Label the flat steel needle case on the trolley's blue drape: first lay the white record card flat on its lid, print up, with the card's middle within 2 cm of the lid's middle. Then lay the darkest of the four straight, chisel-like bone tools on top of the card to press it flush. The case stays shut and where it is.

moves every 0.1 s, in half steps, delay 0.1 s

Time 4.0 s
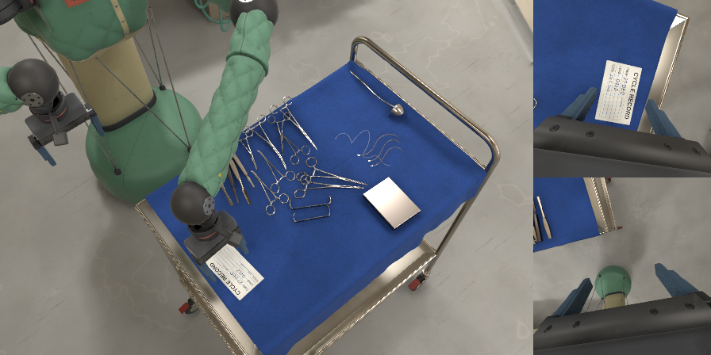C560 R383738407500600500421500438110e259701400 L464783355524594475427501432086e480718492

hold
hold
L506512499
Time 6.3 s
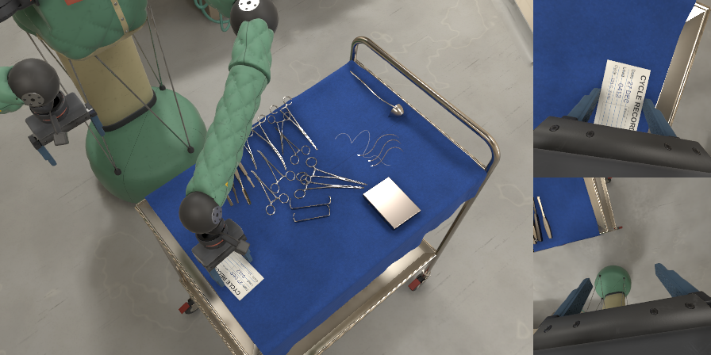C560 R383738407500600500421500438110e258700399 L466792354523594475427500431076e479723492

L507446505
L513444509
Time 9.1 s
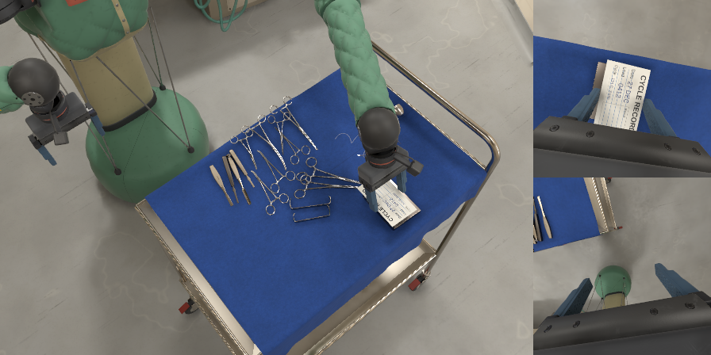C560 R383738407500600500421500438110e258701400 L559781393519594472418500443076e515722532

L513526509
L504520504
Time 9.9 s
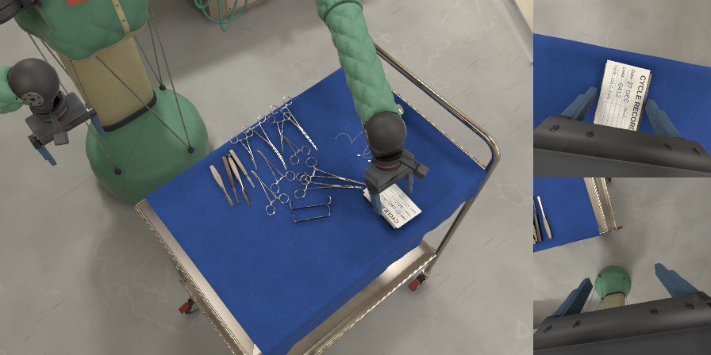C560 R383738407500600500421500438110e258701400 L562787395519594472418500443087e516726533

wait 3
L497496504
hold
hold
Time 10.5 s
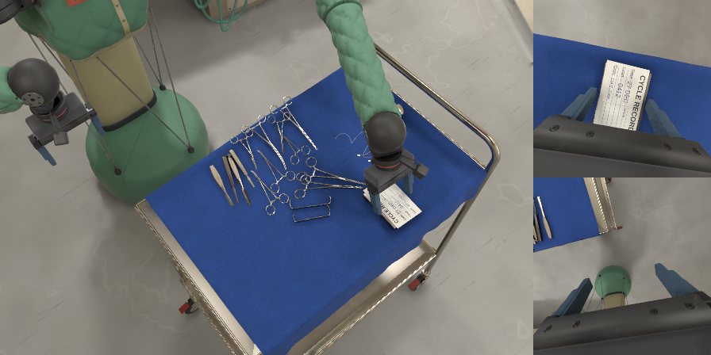C560 R383738407500600500421500438110e258701400 L562787395519594472418500443087e516726533

hold
L497478504e487498478
L493460504e487488479
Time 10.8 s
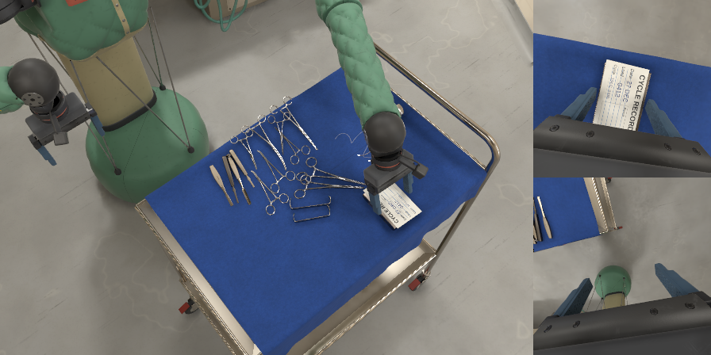C560 R383738407500600500421500438110e258701400 L562787395519594472418500443087e516726533

L474454506499502498500e495486489
L452468511500506500500e499490503
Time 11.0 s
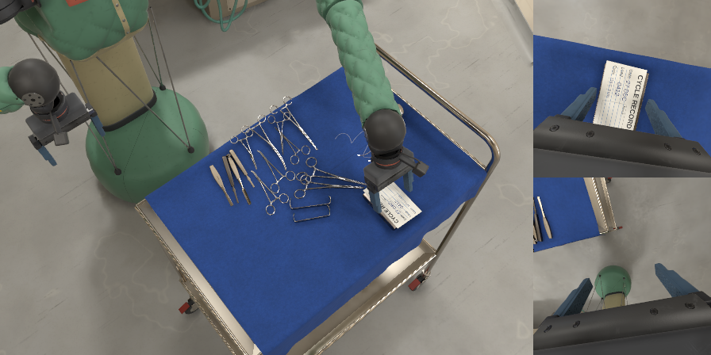C560 R383738407500600500421500438110e258701400 L561783395520594472418500443087e516723533

L427478514500508500500e504492509
L408488517500508500460
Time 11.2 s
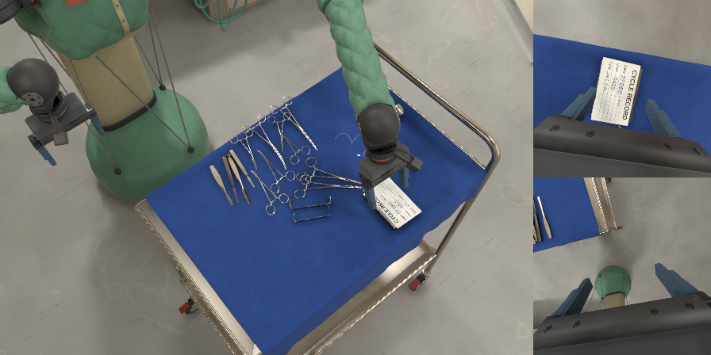C560 R383738407500600500421500438110e258701400 L556780395520594472417500444087e517721536

L400494519500510500460
L397496518501510502460
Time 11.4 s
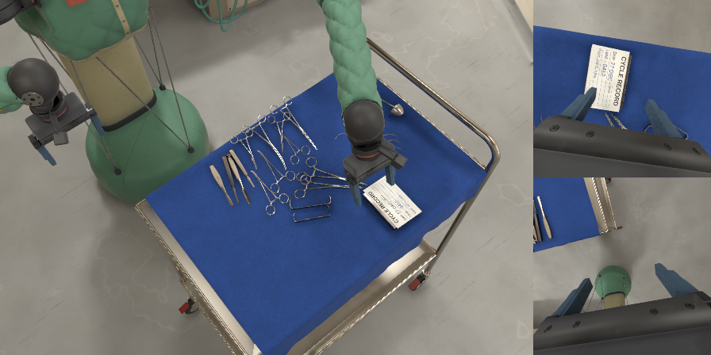C560 R383738407500600500421500438110e258701400 L547779397519594471415501447085e519719539

L394500520501510502460e503502505
L393500518501510502467e500502500
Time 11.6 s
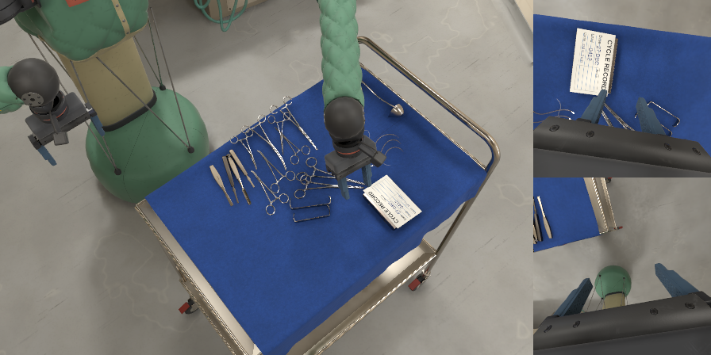C560 R383738407500600500421500438110e258701400 L537778399518594471414501450045e520719542

L393500518498510501500e500502500
L394502520499510503500e498502496
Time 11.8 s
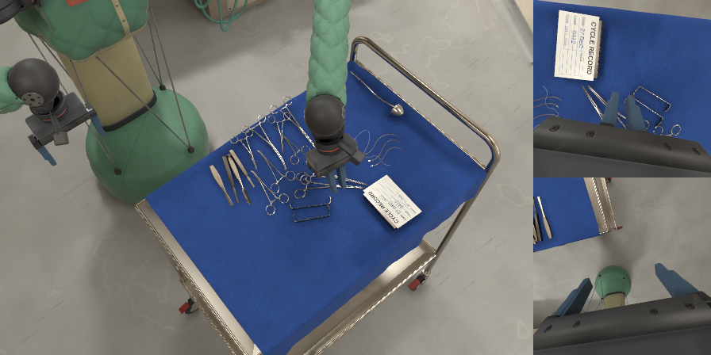C560 R383738407500600500422500438110e258701400 L526779400517594470412501453012e521717544

L396500520501510502500
L395498519501510502500
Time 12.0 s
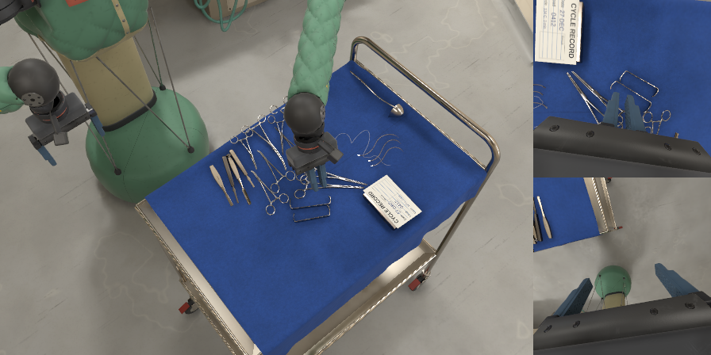C560 R383738407500600500421500438110e258701400 L514779402516594469410500456012e521716545

L393498518500510500500
L395498519500510500500
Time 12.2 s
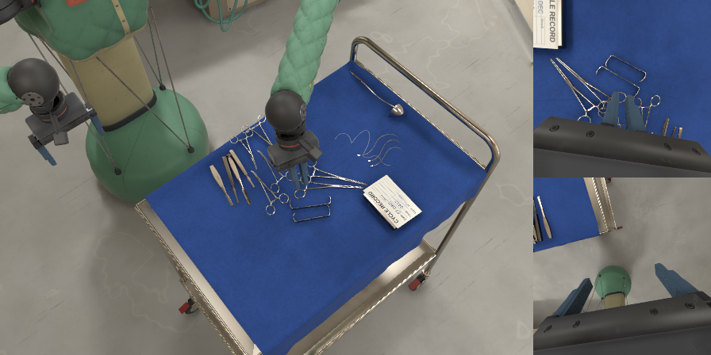C560 R383738407500600500421500438110e258701400 L503779404514594469409500459012e521716545

L394500520500510500500e489502474
L395500519501510502500e488496475
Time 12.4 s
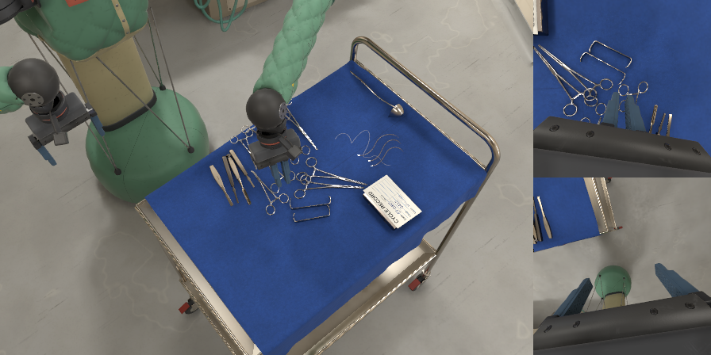C560 R383738407500600500421500438110e258701400 L493779406513594468407501462012e521716545

L397498518501510502500
L400500519500510500500
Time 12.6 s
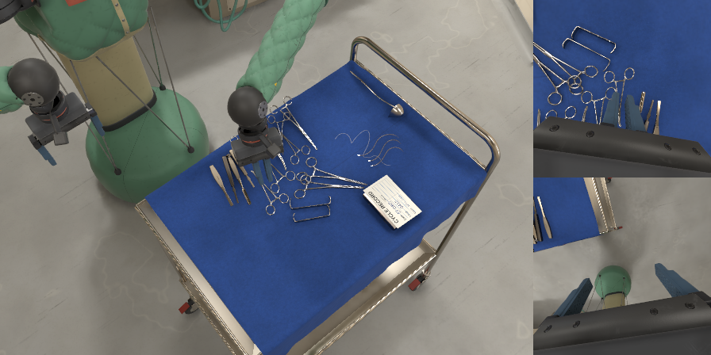C560 R383738407500600500421500438110e258701400 L482780407512594468406500466012e520714543

L417498517500508500500
L437500513
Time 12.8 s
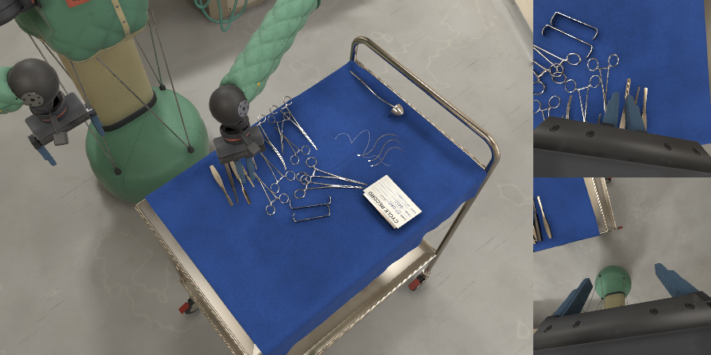C560 R383738407500600500421500438110e258702400 L471780409511594467405501469012e519714541

L466498508
hold
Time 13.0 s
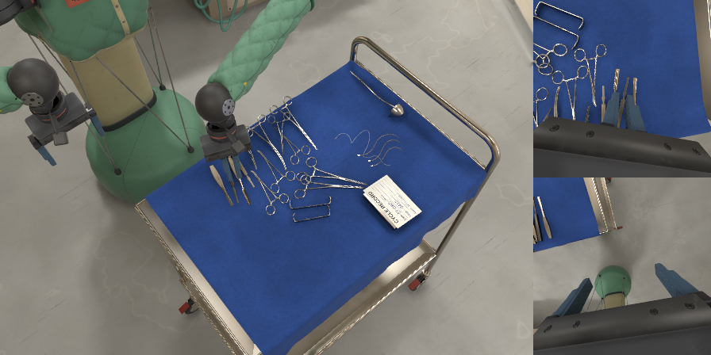C560 R383738407500600500421500438110e258702400 L464780410511594467404501470012e518714539

hold
hold
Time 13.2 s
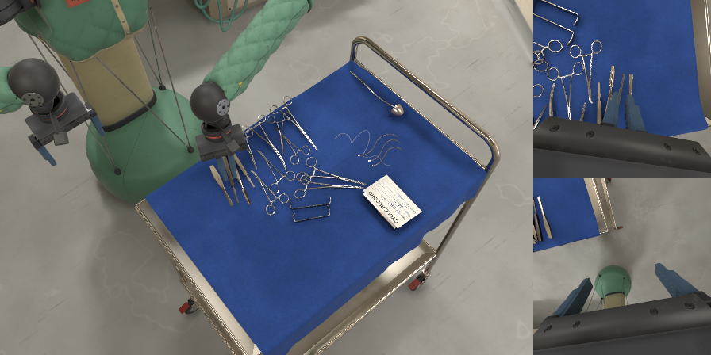C560 R383738407500600500421500438110e258702400 L463780411511594468404501471012e518714539

hold
L499516503
L499536503500502500500e496522487
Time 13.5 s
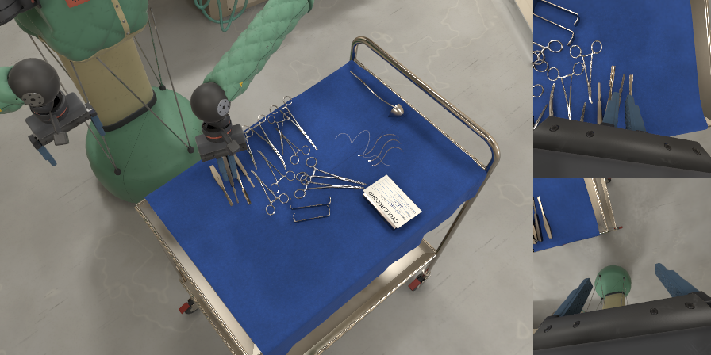C560 R383738407500600500421500438110e258702400 L463780411510594468404500471012e518714539

L501548502e499530489
L504542503e496526487
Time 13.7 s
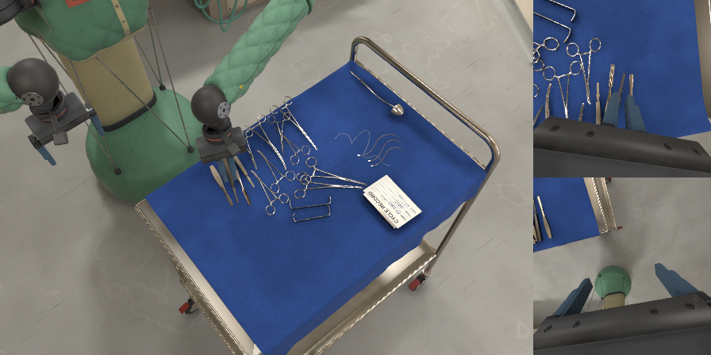C560 R383738407500600500421500438110e258702400 L462784411510594468404500471012e518716538

L502534504
L500526504
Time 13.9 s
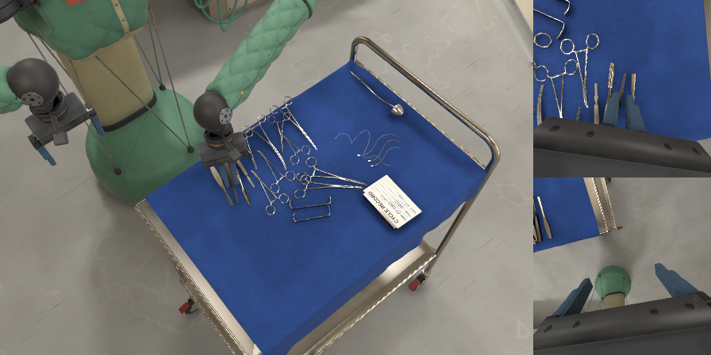C560 R383738407500600500421500438110e258701400 L463788410510594468404500471012e518717538

L499506503
hold
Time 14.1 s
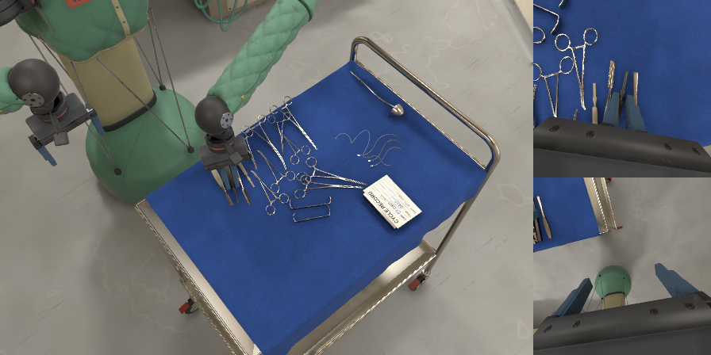C560 R383738407500600500421500438110e258702400 L463792410510594468404500471012e518719538

hold
hold
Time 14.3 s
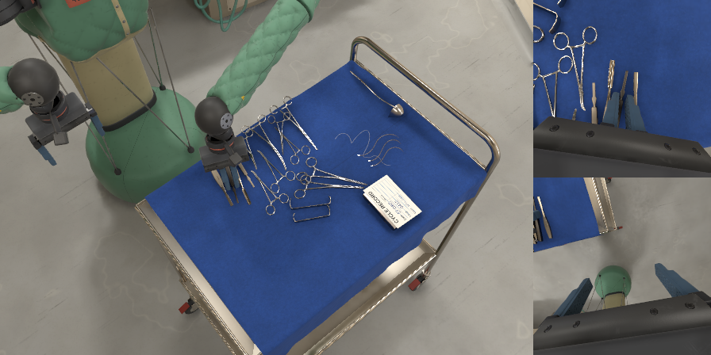C560 R383738407500600500421500438110e258702400 L463792411510594468404500471012e518720538

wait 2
L501498502500500500488
hold
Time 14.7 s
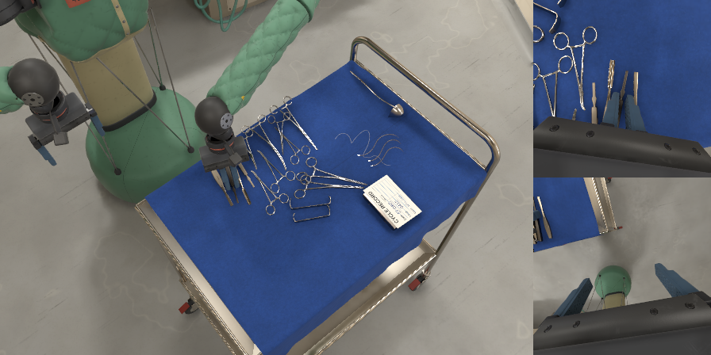C560 R383738407500600500421500438110e258702400 L463792411510594468404500471012e518720538

hold
L499496503
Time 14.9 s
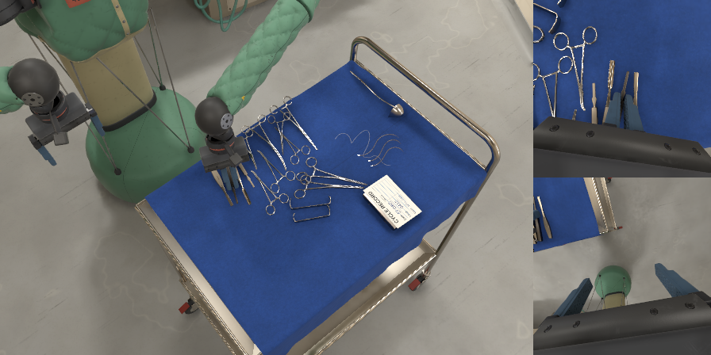C560 R383738407500600500421500438110e258702400 L463792411510594468404501471008e518720538

L499486503
L499468503
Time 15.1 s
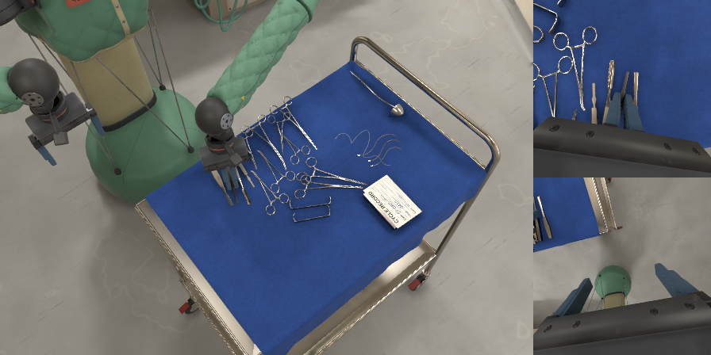C560 R383738407500600500421500438110e258702400 L463792411510594468404501471007e518720538

L504452503
L510444502
